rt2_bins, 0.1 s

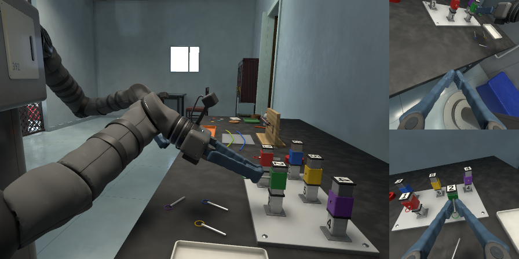R 606 -272 915, 83 -33 -45, -37 -93 0, 4. L 465 113 884, 29 -71 -64, -82 -53 22, 0. Camera 359 -707 1103, 25 95 -20, 97 -25 2

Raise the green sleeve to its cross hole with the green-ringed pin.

0 130 128 128 128 128 128 255 128 128 128 128 128 128 255
